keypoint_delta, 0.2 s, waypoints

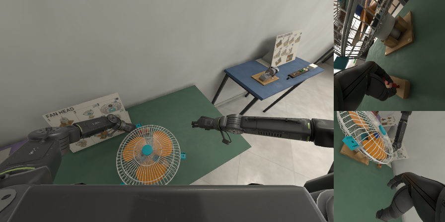R 191 577 297, -2 95 32, -97 -10 24, 61, tips 13 3 105, 20 76 106, 6 76 105, -8 34 55, -18 33 50. L -230 743 342, 11 95 30, -94 0 33, 3, tips 13 -28 104, 14 -51 105, 5 -37 57, -8 -34 52, -18 -34 47. Base. Head 0 54. Camera 789, 0 81 58, 100 0 0

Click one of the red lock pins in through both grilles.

R500500500504500499496500501t500500500i500500500m500500500r500500500l500500500 L500495500505499499497499502t502489496i501511496m500500497r500500498l500500498 B500500500 E501500
